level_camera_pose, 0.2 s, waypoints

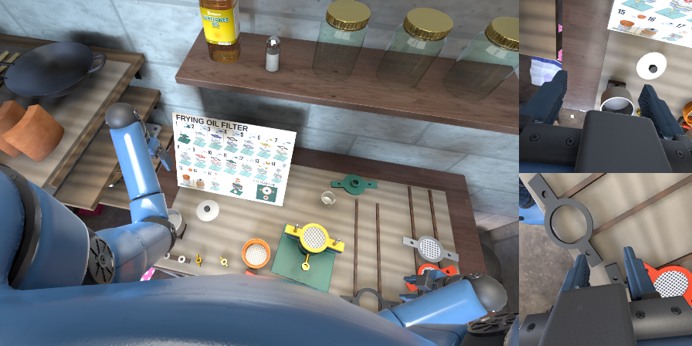R 455 830 62, -23 97 10, 51 3 86, 46. L -354 704 439, 0 100 0, 98 0 -19, 94. Base. Camera 1734, 0 87 49, 100 0 0
R614707265477597510551503586046 L411676360500600500598500481094 B500500500

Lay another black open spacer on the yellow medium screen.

R615716255475597505522501597046
